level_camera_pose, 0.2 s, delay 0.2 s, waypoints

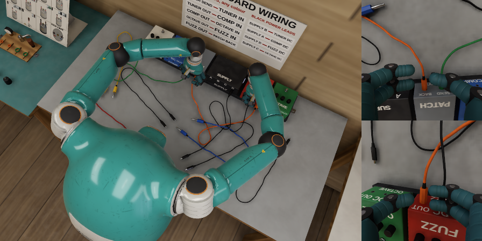R 388 1191 605, 24 96 -12, -88 27 39, 20, tips 0 -19 130, 12 18 130, -12 18 131. L 93 1153 710, 0 100 1, -81 -1 59, 20, tips 0 19 130, 12 -18 131, -12 -18 131. Base. Camera 2087, 4 91 40, 100 -4 0
R597798401524596488412527539020t500500500i500500500m500500500 L523788427500600501419499559020t500500500i500500500m500500500 B500500500

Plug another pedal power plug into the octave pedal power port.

R617798386509599494416510553020 L524788427500600500419499559020
